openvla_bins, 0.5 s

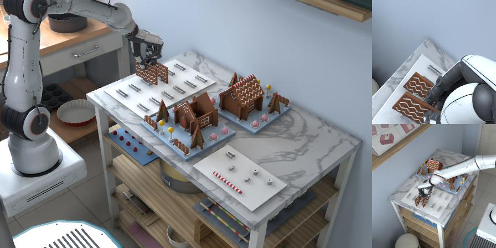R -166 -248 1853, 0 80 60, 72 -42 55, 2, tips 21 54 176, 34 77 179, 9 78 177, -14 57 86, -29 56 77. Base. Camera 1031, 1 -79 -61

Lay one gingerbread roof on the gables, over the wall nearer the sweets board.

154 131 86 101 92 103 0 128 128 128 128 128 128 128 128 128 127 129 125 127 129 125 128 128 128
